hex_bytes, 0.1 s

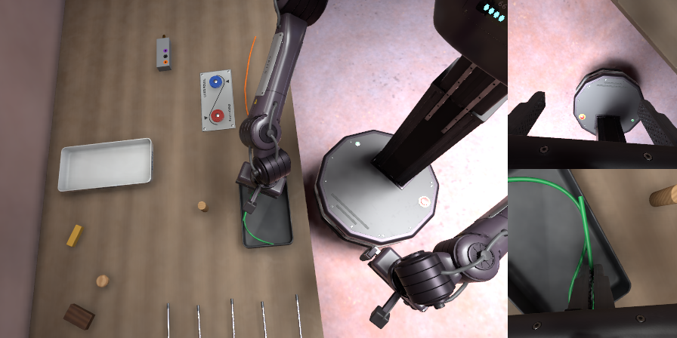R -79 904 227, -27 96 -2, -91 -25 34, 3. L 214 787 2, 0 100 0, -68 0 73, 110. Base. Camera 1759, -8 95 30, 100 9 0

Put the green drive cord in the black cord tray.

83E7DE8338067F871FFFF800800800800800800000800800800
